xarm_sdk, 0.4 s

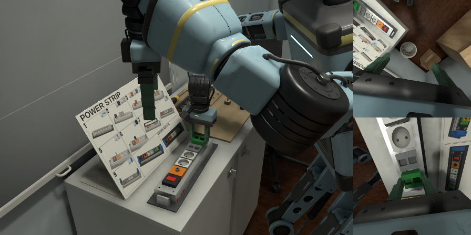R 386 -169 68, 1 0 -100, 90 -44 0, 45. L 509 263 459, 0 0 -100, 0 100 0, 110. Base. Camera 457 838 753, 1 -86 -51, -100 1 -2
right.set_servo_cartesian([385.6, -169.1, 68.4, 179.7, -0.1, 64.1])
right.set_gripper_position(349)
left.set_servo_cartesian([508.5, 263.1, 459.1, -179.8, 0.2, -180.0])
left.set_gripper_position(850)
base.move(0.0, 0.0, 0.0)

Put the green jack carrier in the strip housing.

right.set_servo_cartesian([385.7, -169.1, 53.8, 179.8, -0.2, 64.1])
right.set_gripper_position(275)
left.set_servo_cartesian([508.6, 263.2, 459.0, -179.8, 0.1, -180.0])
base.move(-0.1, 0.0, 0.0)
